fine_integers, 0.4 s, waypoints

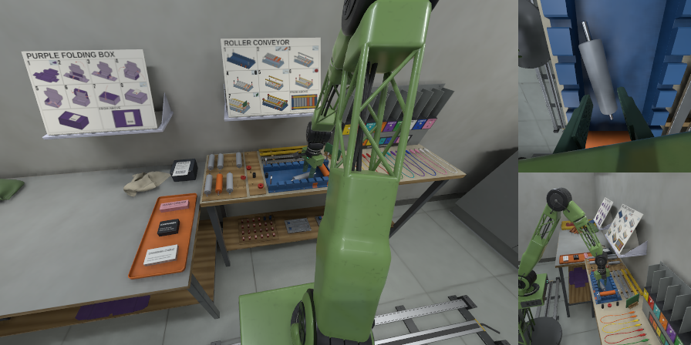R 642 -164 27, 0 0 -100, 97 24 0, 42. Base. Camera 23 182 627, 74 -11 -66, -15 -99 0
64194,-16431,2687,-19298,-24778,-16,4189,0,0,0

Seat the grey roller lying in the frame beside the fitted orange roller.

64161,-16438,1102,-19386,-24709,-15,4189,11,41,2
